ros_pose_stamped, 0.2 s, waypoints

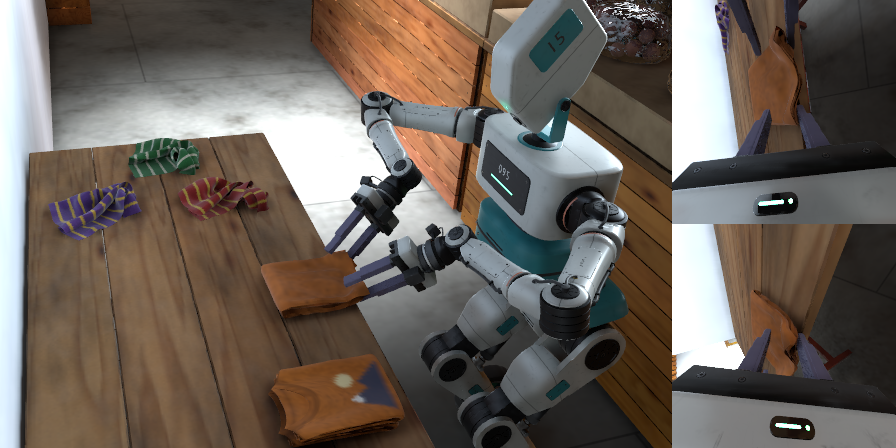R 519 -52 838, 75 34 -56, -60 0 -80, 48. L 518 76 837, 75 -34 -56, -60 0 -80, 48. Base. Camera 1045 1348 1864, -29 -79 -53, -95 31 6
right_pose: {position: {x: 0.5190, y: -0.0522, z: 0.8377}, orientation: {x: -0.679, y: 0.566, z: -0.202, w: 0.421}}
right_gripper: {position: 0.0484}
left_pose: {position: {x: 0.5182, y: 0.0762, z: 0.8365}, orientation: {x: -0.570, y: 0.676, z: -0.421, w: 0.202}}
left_gripper: {position: 0.0479}
base: {forward: 0.0000, left: 0.0000, turn_left: 0.000}

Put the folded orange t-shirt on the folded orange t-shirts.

right_pose: {position: {x: 0.5203, y: -0.0517, z: 0.8393}, orientation: {x: -0.677, y: 0.569, z: -0.200, w: 0.421}}
left_pose: {position: {x: 0.5197, y: 0.0767, z: 0.8392}, orientation: {x: -0.568, y: 0.680, z: -0.419, w: 0.200}}
base: {forward: 0.0002, left: 0.0000, turn_left: 0.000}
